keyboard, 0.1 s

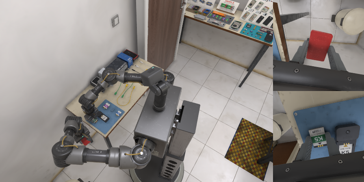R -381 1321 689, 0 100 0, 55 0 83, 33. L -417 1279 504, -1 100 0, -72 0 -70, 47. Base. Camera 2158, -2 81 59, 100 3 0

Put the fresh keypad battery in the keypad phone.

R> r9 q1 x8 L> x10
